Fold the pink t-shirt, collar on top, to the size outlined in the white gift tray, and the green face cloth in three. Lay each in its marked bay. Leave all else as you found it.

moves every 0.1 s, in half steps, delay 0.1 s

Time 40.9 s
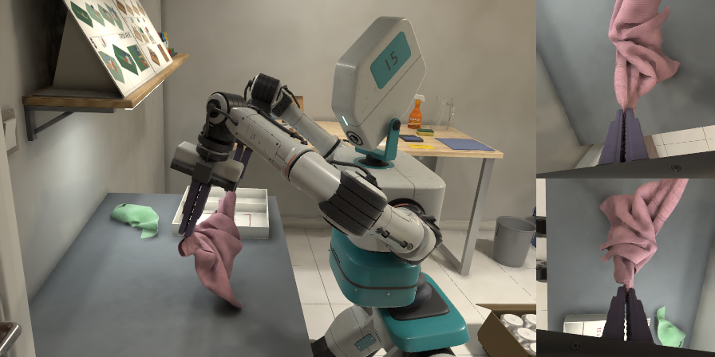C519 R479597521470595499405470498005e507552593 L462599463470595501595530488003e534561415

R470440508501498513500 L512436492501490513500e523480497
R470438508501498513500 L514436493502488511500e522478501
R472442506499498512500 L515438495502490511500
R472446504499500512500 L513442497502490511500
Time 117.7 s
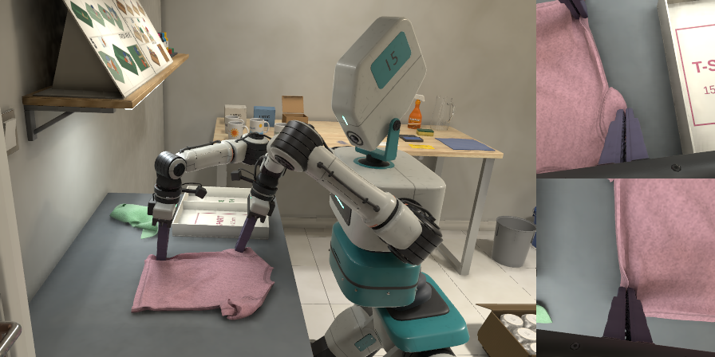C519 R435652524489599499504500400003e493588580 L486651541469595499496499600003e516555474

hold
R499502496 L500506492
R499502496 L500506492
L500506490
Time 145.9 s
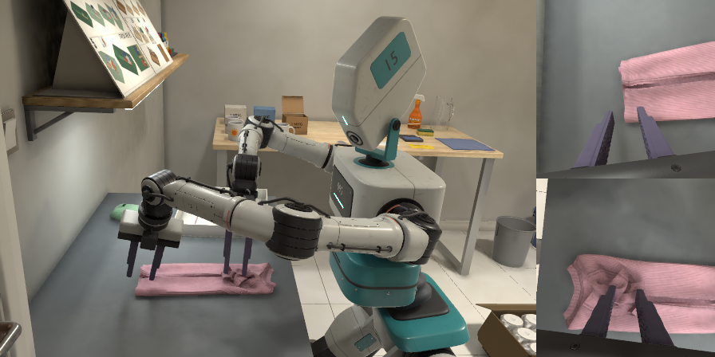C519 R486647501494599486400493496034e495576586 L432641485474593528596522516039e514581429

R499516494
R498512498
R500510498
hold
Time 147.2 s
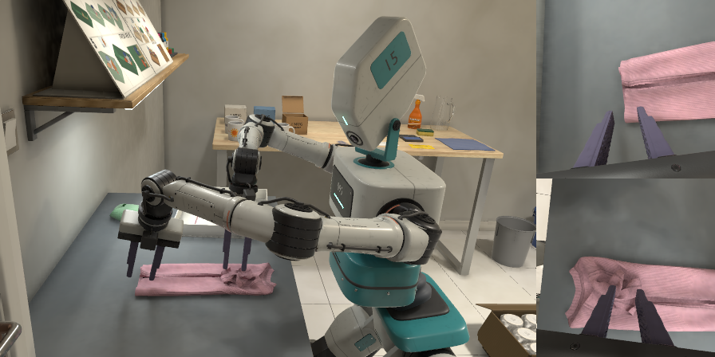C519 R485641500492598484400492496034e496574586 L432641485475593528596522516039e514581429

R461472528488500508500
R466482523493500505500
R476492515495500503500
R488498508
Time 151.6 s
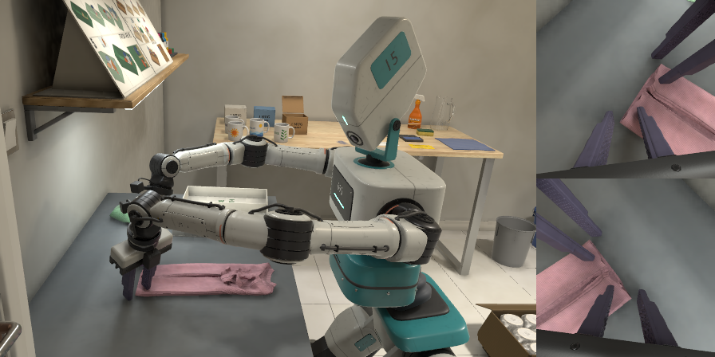C519 R427651511486593465422512562040e492591585 L429651484480593531565489575040e511585432

hold
hold
hold
R501502496
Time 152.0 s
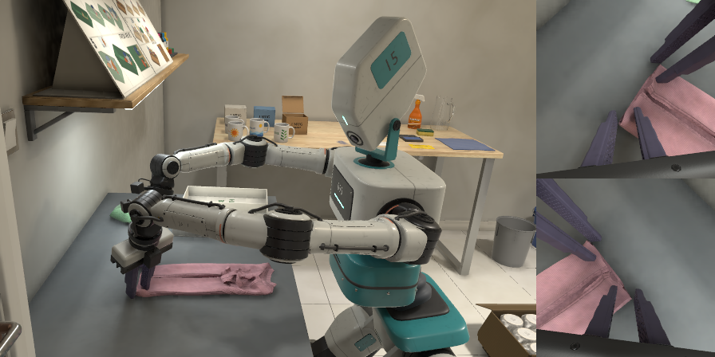C519 R427651510485593465423511562029e492591585 L429652485480593531565489575029e511585433

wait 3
R502502492500498498490 L501502504502502500490
R502502490 L500502508
L501502506500500500500
hold
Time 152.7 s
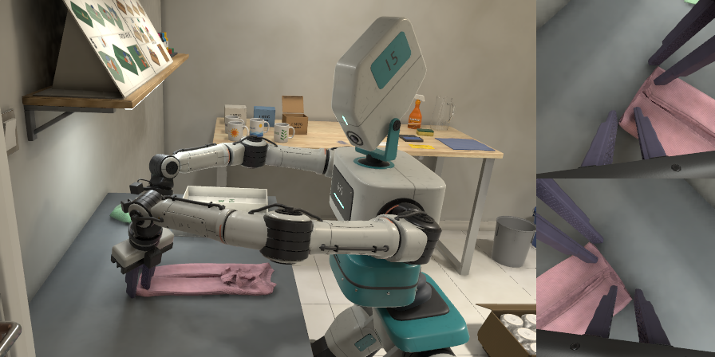C519 R428651509486593466422512562029e492591583 L430652486480593532566488575028e511585432

hold
L498504498500500500497
hold
R498502500500500500497
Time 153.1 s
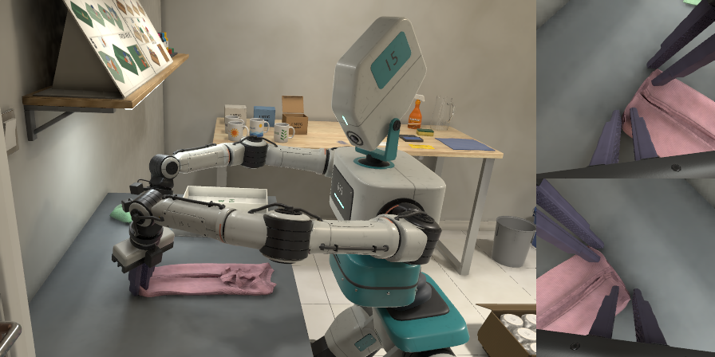C519 R428652509487593465422512562019e492591583 L430652487480593532566488575016e511585433

hold
R500502500
hold
hold
R501502496500500500497 L500504502500500500497
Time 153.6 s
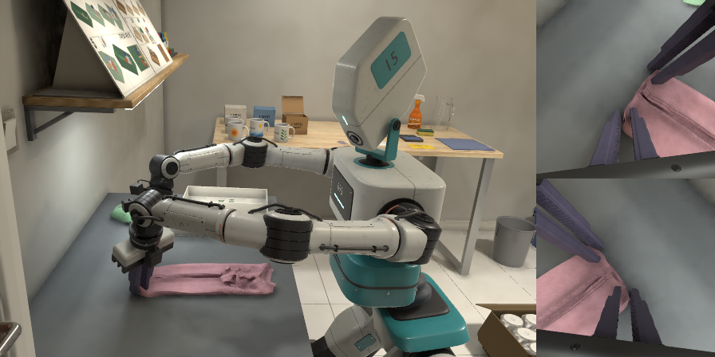C519 R428652509487593465422512562017e492591583 L430652487480593532566488575016e511585433

R501502494 L499504506
R501502494500500500497 L499504506
R499502496
R498502498500500500497
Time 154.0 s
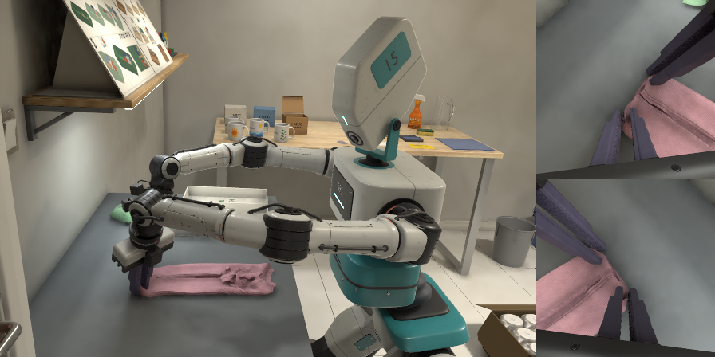C519 R428652508487593465422512562011e492591583 L430652487480593532566488575016e511585433

L500504500500500500497
R498502502500500500497
L498504500500500500497
hold
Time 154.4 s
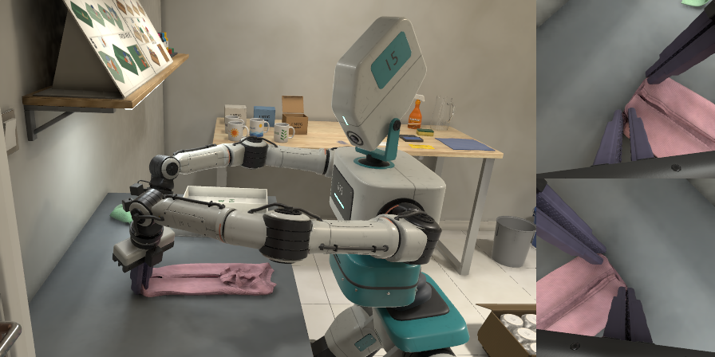C519 R428652508487593465422512562003e492591583 L430651488481593532566488574011e511585433

L498504500500498502497
hold
R500502500500502502507 L498504498498500500500
hold
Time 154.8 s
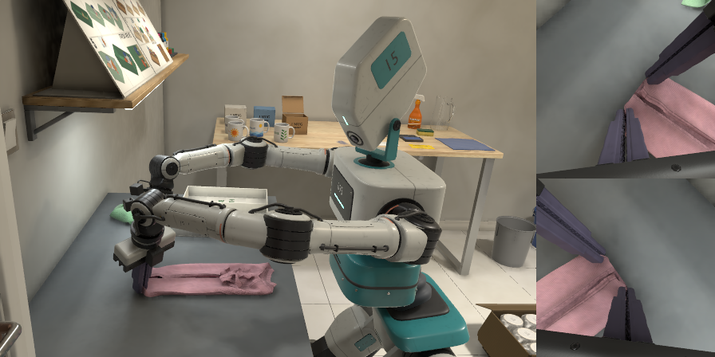C519 R428652508487593465422512562003e492591583 L430651488480592532565488575004e511585433

R498502500500500500500
L498504498500500500507
hold
R500502500500500500504 L498504498500500500504
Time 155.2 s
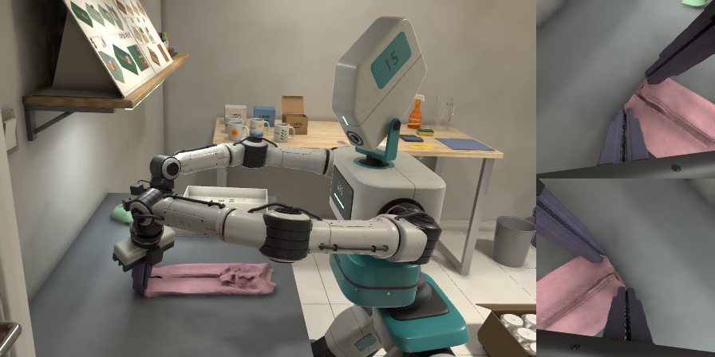C519 R428652508486593465422512562003e492591583 L430651488481593532566488575004e511585433

R500496500500498502500 L498500498
R502490500500496502500 L500492498500502502504
R506476501502494502500 L504478499499506504500
R512464501501492504500 L510464500499510504500
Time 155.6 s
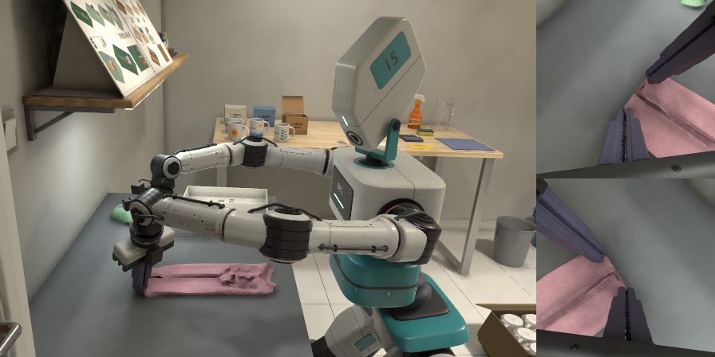C519 R428651508486593465422511561003e492591584 L430651488481593532566488574004e511585433

R518454502501488506500 L516454501499512504500
R521450505501486506500 L522450503499514504500e513472488
R524450503502484509500e507468524 L524450501499516504500e515470487
R528452502502482509500e507470524 L528452502499518506500
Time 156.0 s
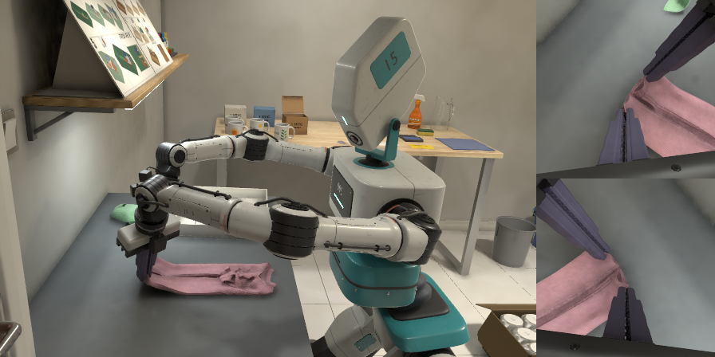C519 R432641509485592464416507554003e493586588 L433642488480592533573491568004e513580430

R532454503502480509500e507472524 L532452503498520508500
R536456504504480509500 L536454502496520507500
R540458505504480509500 L541458501494522507500
R544460504504478509500 L545462502494522509500
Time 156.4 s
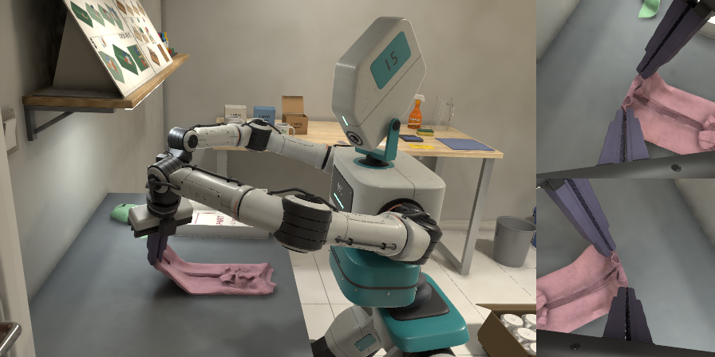C519 R438631510483592464409500542003e494580594 L440631488480592534582496557004e517575426

R546466504504478509500 L547466502496522509500
R549472502505478507500 L549472502496522509500
R548478504505478507500 L549478502496522507500
R550480505504478509500e513480525 L551480503494520507500e528486475
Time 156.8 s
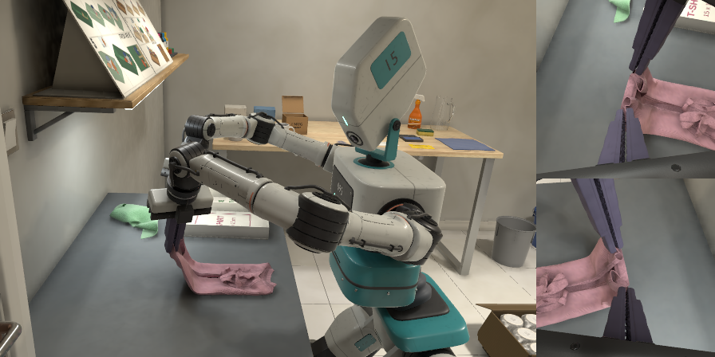C519 R448624511482592464404492527003e496576599 L450624489479592534590505543004e523572420

R553484503504480509500 L553482503494522509500e528488475
R554486504504480509500 L554486504496522509500e528492475
R550490505505482507500 L549492502496518507500
R542492505505484505500 L542494503497514505500
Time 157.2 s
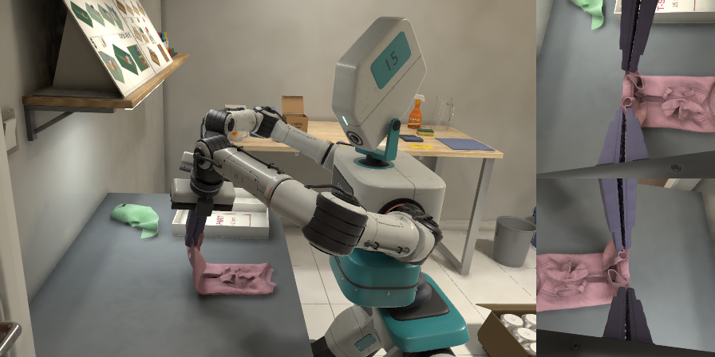C519 R460620512481591464402484511003e499572605 L462620490478591534595513528004e529570414

R530498503503488503500 L530496503497510503500
R516500500502494502500 L518498500498508502500
R508500500
hold
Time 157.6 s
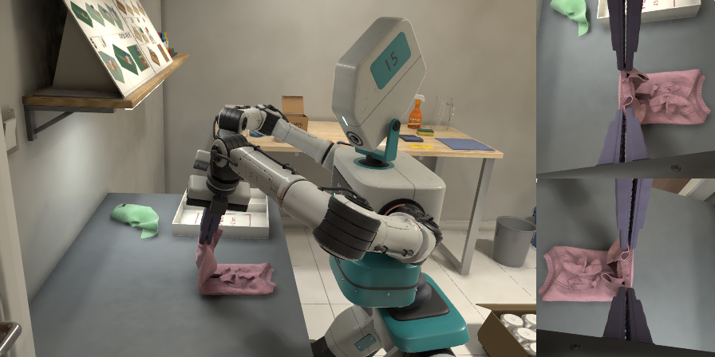C519 R467619512481591464402480502003e500571607 L469619490477591534597517520004e532569411

R500500500
hold
hold
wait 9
R504500501500498500500 L504500501
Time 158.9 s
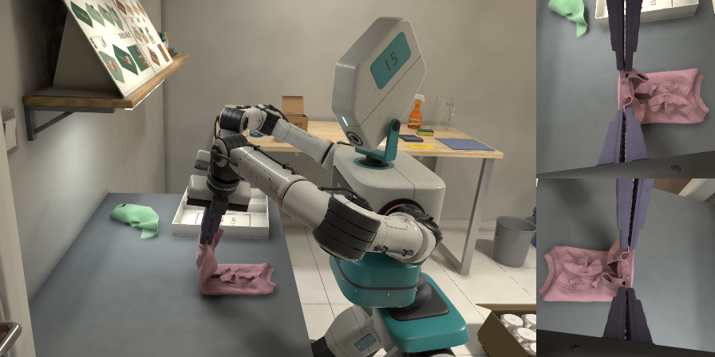C519 R467619512481591464402480502003e500571608 L469619490478591534597516519004e532569412

R508500502 L508500500500502502500
R514500503502496502500 L515500499500506502500
R521500505502492502500 L523502499498508502500
R530502504503490503500 L531504499497508503500
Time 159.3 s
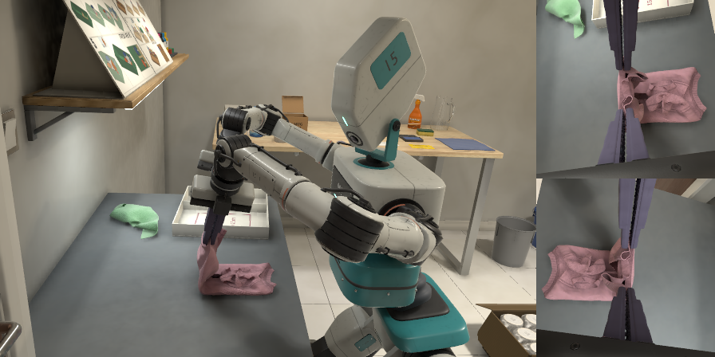C519 R469619513480591464402479500003e500571608 L471619490478591534597518516004e533570411

R536506506503488505500 L535504499497510503500
R541508507505486505500 L541508499495514503500
R547512508505486505500e507492514 L547512500495516505500e522498484
R550514507505484505500e508492512 L549514499495516505500
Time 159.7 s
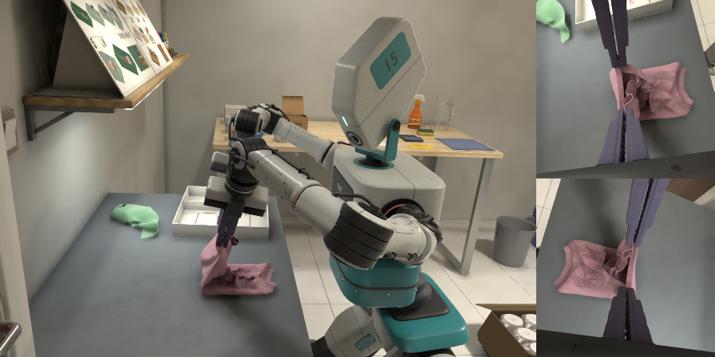C519 R477620514480592465404476490003e501571611 L479621491478592533598521507004e536571408

R550516507505484505500e506498511 L549514499495516505500
R546520506505484505500e504500509 L547520500495518505500
R546524506505482505500 L547524502495518505500
R544528504505482505500 L547528502495516505500
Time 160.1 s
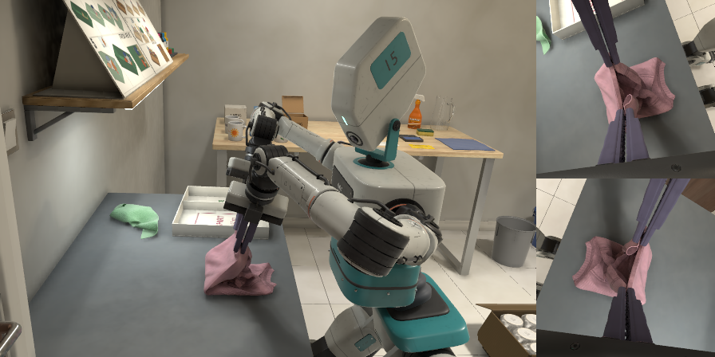C519 R488624516480592466407471478003e503570613 L490624491478592533597526494004e541571404

R544532504503484505500 L545532502497516505500
R540536503503484505500 L541536501497516505500
R538538504503484505500 L538538502495516505500
R534540503503484505500 L536540504495516505500
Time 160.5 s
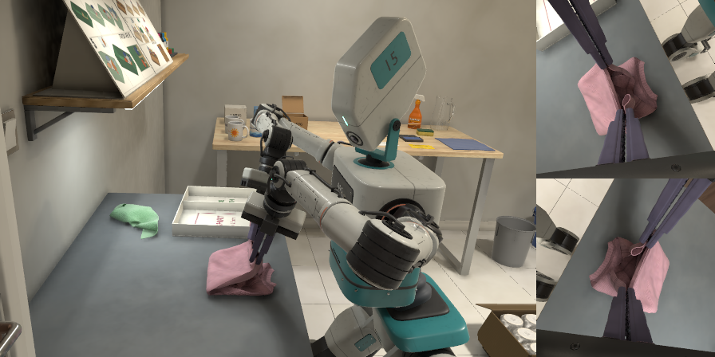C519 R497632517480592465412468465003e503572615 L499632491477592533594530482004e544575401

R532540503503486505500 L532540503497514503500
R526536502503488505500 L525536499497512503500
R520532500503488503500 L520532500497512503500
R516528501503490503500e497502495 L516526501497510503500e503502497
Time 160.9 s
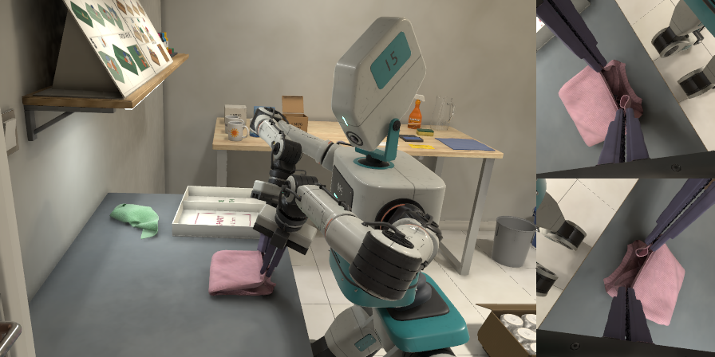C519 R504640517480592465417466456003e501574614 L506640492478592532590532472004e545578399

R512522501502494502500 L512520501500506502500
R508514502 L506514499500504502500
R504510501502498500500 L504510501
L500504500
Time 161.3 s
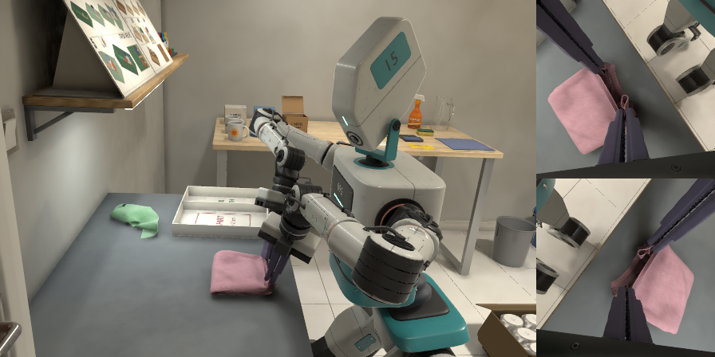C519 R506644517481592466419465452003e501575613 L508644492478592533588533467004e546579398

hold
hold
hold
R500504500 L500504502
R500508498 L502508502
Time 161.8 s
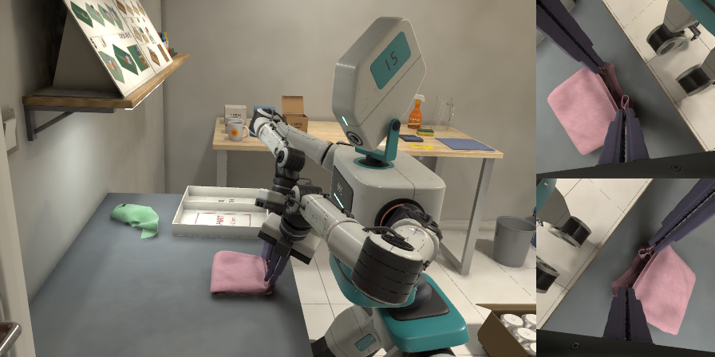C519 R506644517481592466420465452003e500575613 L508644492478592533588533467004e546579398

R500510498 L501510504
R500510500 L500510502
L500506502
R500502500
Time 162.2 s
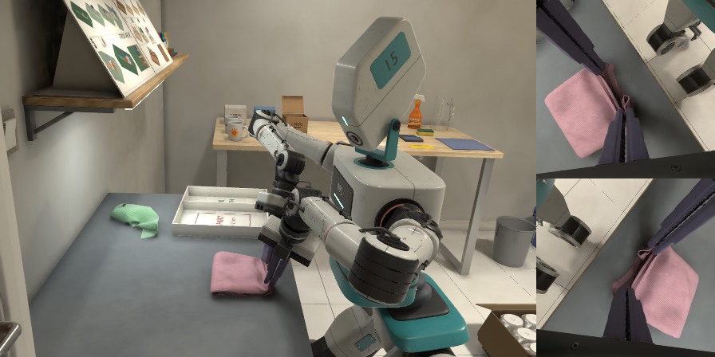C519 R506647517481592466420465452003e500576612 L508646493478592533588533467004e545580399

L500500500
hold
R500500500500500500523 L500500500500500500522
hold
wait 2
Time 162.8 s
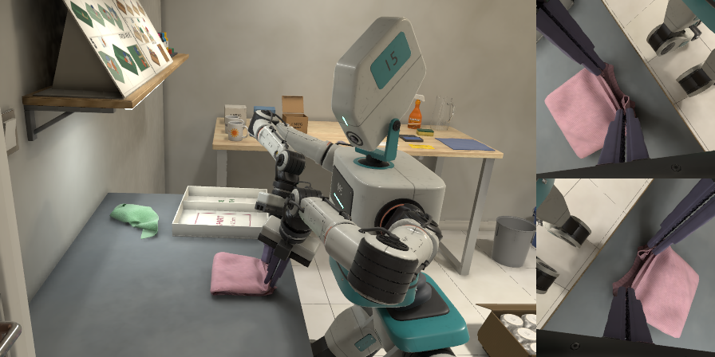C519 R506647517481592466420465452003e500576612 L508646493478592533588533467004e545580399

hold
hold
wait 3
R506498501498500498500 L507500497500500498500
R513496505499502496500 L513498495501498496500
